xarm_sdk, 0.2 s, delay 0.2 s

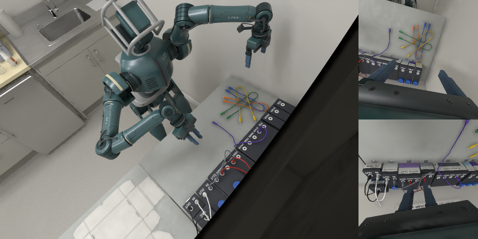R 505 -127 242, 55 15 -82, -27 96 0, 25. L 478 323 372, 0 0 -100, 0 100 0, 110. Base. Camera 842 -365 1039, -50 27 -82, 69 70 -19
right.set_servo_cartesian([504.8, -126.9, 242.1, -179.9, 34.5, -164.4])
right.set_gripper_position(195)
left.set_servo_cartesian([478.3, 322.6, 372.2, 180.0, 0.1, 179.9])
left.set_gripper_position(850)
base.move(0.0, 0.0, 0.0)

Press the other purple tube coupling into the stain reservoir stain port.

right.set_servo_cartesian([505.2, -126.8, 241.2, -180.0, 34.5, -164.5])
left.set_servo_cartesian([478.2, 322.5, 372.2, 180.0, 0.1, 179.9])
base.move(-0.1, -28.3, 0.0)
